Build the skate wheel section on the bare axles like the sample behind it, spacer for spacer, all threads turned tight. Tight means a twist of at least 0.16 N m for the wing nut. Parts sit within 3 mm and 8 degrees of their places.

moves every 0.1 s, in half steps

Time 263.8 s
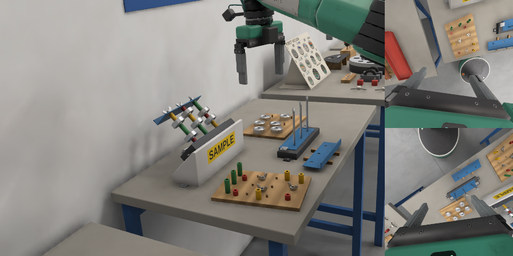C519 R622548613500600500418500443110e712507632 L537552500500600500582500558110e579521420

R504498499 L504498499
R504494499 L504492499
R504480499e496484499 L504478499e497482503
R504462501e496466499 L504462499e497464503
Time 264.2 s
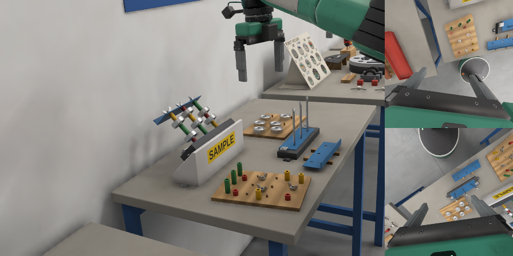C519 R621546613500600500418500443110e712505632 L536549500500600500582500558110e579519420

R504448501e496456499 L504450499e499452503
R504446499e495456497 L506446498e499450504
R504450499e495456497 L504446499e499452504
R504458499e496460499 L504458499e497460503
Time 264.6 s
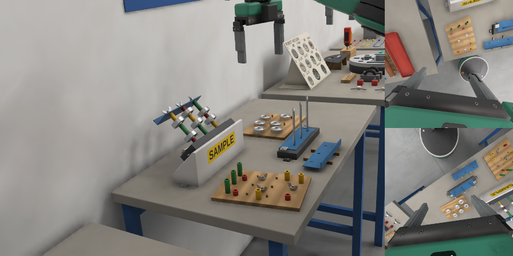C519 R622535613500600500418500443110e712495632 L537539500500600500582500558110e579509420

R504474499e497468503 L504474499e496470501
hold
hold
hold
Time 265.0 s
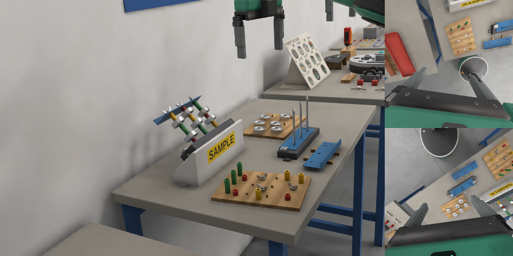C519 R622533613500600500418500443110e712491632 L537537500500600500582500558110e579505420

hold
hold
B500501503
B501507512
R502498499 B502515526
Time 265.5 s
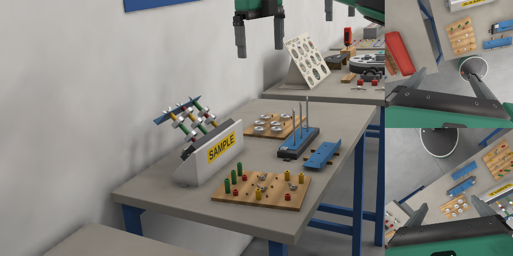C519 R620533612500600500419499441110e709491632 L537536498500600500581500559110e579505418

B504523541
L493504492 B504529554
B505534564
B505538570
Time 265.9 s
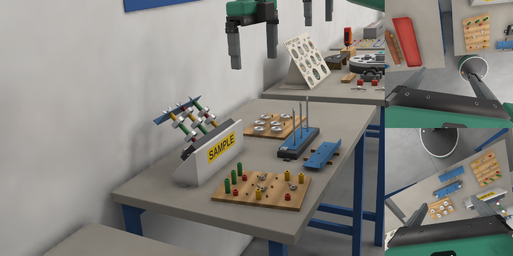C519 R594533591500600500429500430110e680491624 L528537466500600500571500570110e583505393

B505540574
B504540574
B504538571
B504535564
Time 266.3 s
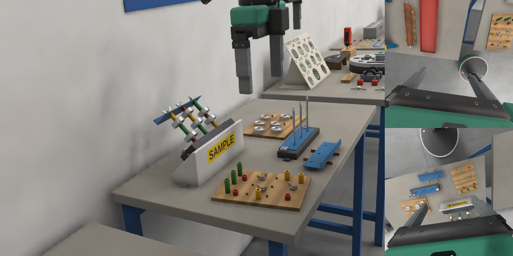C519 R563533555500600500445500416110e640491606 L526537418500600500554500584110e596505360

B504530554
B504523543
B503515529
B501507514
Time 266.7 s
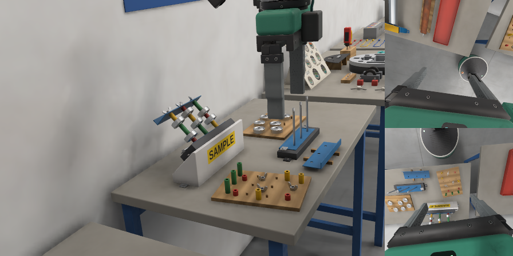C519 R548533530500600500457500410110e619491592 L530537389500600500543500590110e606505341

hold
hold
hold
hold
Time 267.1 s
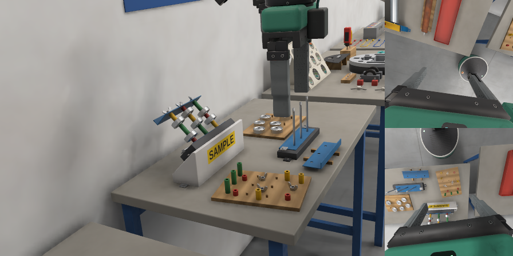C519 R549533530500600500457499410110e618491591 L531536390500600500542500591110e607505340

hold
hold
hold
hold
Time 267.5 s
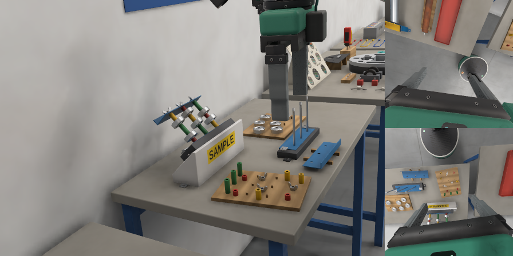C519 R548533529500600500457500410110e617491590 L530537389500600500542500591110e607505340

R506512498499520498460
R506530492496544495460
R506558486491568492460
R509582481488586489460e491526511
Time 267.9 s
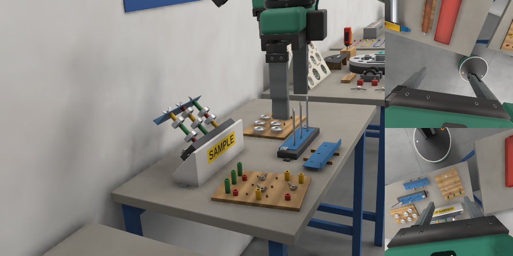C519 R549540528503600496433499426067e617493591 L530537389500600500542500591110e607505340

R510598478484596488461e495530518
R510602478481598491500e498536526
R509604476477598495500e504536532
R509606474477598499500
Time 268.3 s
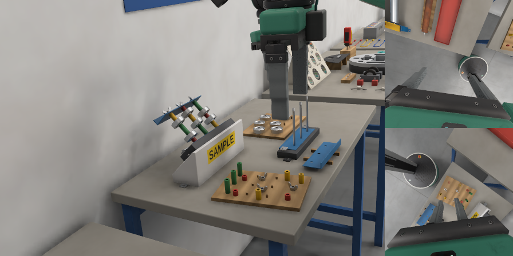C519 R550559523503598483402499479028e617500596 L530537389500600500542500591110e607505340

R509606474478598503500
R507604477479596507500
R506592479482586508500e501484491
R505580484484576509500e495458464
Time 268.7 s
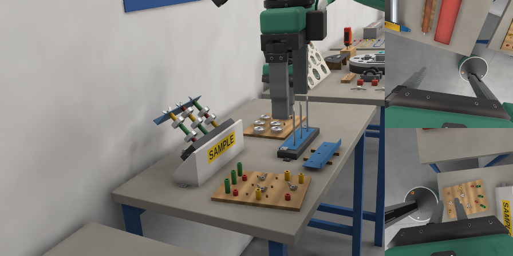C519 R550584517481594471415500553028e618501599 L530537389500600500542500591110e607505340

R504572486487570511500
R503566491491564511500e478464438
R504560492493558511500e472502457
R504558492494556508500e465552488
